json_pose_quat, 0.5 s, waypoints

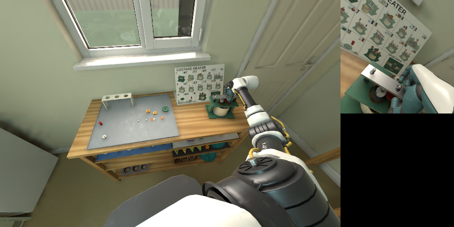R 466 -677 1000, 1 0 -100, 90 -43 1, 23, tips 16 20 106, 17 73 108, 7 44 74, -10 40 66, -22 39 60. Base. Head -25 48. Camera 63 -40 1542, 61 -28 -74, -42 -91 0
{"arm": {"position": [0.466, -0.677, 1.000], "rotation": [0.002, 0.846, 0.533, 0.005], "gripper": 0.023, "thumb": [0.016, 0.020, 0.106], "index": [0.017, 0.073, 0.108], "middle": [0.007, 0.044, 0.074], "ring": [-0.010, 0.040, 0.066], "little": [-0.022, 0.039, 0.060]}, "base": [0.000, 0.000, 0.000], "head": [-0.438, 0.836]}

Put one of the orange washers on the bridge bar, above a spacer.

{"arm": {"position": [0.468, -0.667, 1.052], "rotation": [0.001, 0.841, 0.541, 0.005], "thumb": [0.016, 0.020, 0.107], "middle": [0.007, 0.044, 0.073]}}
